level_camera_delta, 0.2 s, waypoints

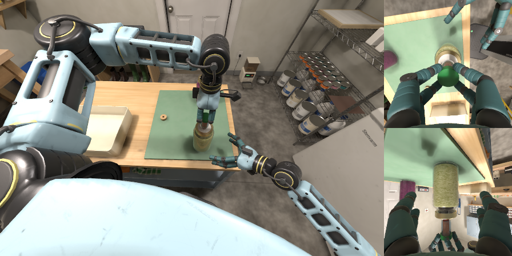R 128 493 213, -68 45 58, -65 0 -76, 112, tips 19 -66 131, 19 66 131, -19 66 131, -19 -66 131. L 50 376 289, 0 100 0, -17 0 -99, 18, tips 21 16 129, 19 -18 130, -19 -18 130, -19 19 130. Base. Head 21 57. Camera 1430, 0 84 54, 100 0 0

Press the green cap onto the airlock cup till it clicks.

R500500500t500500500i500501500m500501500r500501500 L500501500500500500525t499516501i500485501m500486500r500515501 B500500500
